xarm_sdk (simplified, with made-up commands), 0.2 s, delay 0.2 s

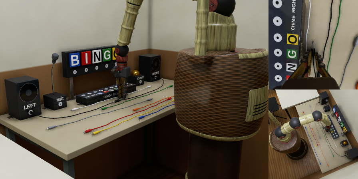R 644 45 800, 2 -3 -100, -96 -28 -1, 12. Base. Camera -696 1089 1308, 73 -62 -27, -65 -76 0
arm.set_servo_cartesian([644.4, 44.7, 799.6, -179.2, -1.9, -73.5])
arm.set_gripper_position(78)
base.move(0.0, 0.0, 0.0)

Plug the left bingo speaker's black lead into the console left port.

arm.set_servo_cartesian([638.8, 47.4, 820.5, -179.7, -0.8, -74.4])
arm.set_gripper_position(2)
